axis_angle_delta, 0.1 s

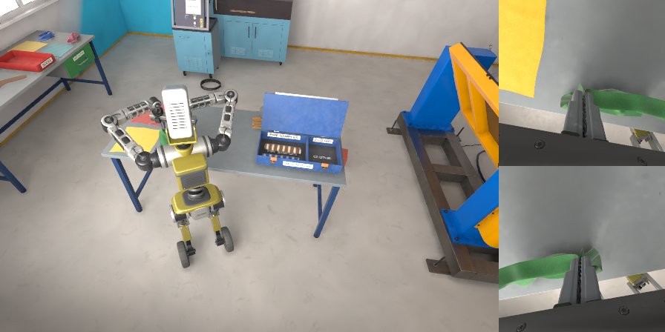R 338 -85 192, 10 -6 -99, -50 -87 0, 2. L 431 76 194, 10 -6 -99, -50 -87 0, 2. Base. Camera -1125 105 1386, 63 -27 -73, -37 -93 2

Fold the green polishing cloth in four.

right position: 1.3 -0.7 -1.4; rotation: 0.65 0.76 -0.07 0.4; gripper: 0.0
left position: 1.3 -0.7 -1.5; rotation: 0.44 0.90 0.00 0.7; gripper: 0.0
